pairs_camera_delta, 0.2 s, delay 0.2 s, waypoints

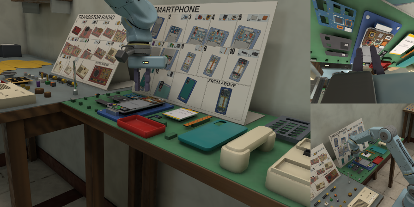R -46 -48 757, -1 99 16, 97 4 -23, 17. Camera 222, 4 -96 -28

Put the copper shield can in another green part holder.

position x=+37 y=+8 z=-16 rotation rx=+3.4 ry=+16.3 rz=+4.7
